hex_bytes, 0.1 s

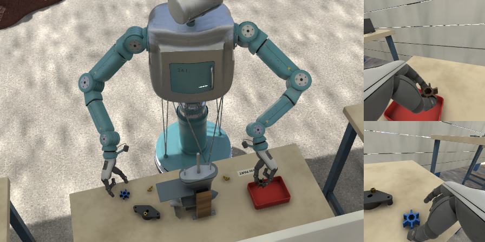R -338 1665 1064, 45 82 -35, -62 0 -79, 49, tips 15 3 125, 15 90 125, 6 43 74. L 280 1581 1025, -31 82 -49, -85 0 53, 14, tips 16 -25 124, 16 -62 125, 7 -45 64. Base. Camera 1711, -3 75 66, 100 4 0

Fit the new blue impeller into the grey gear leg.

8008008008008008007B98008008008008008008008008007677AE8678308017B7FFF7FB7F48008038127F8800800800800800800
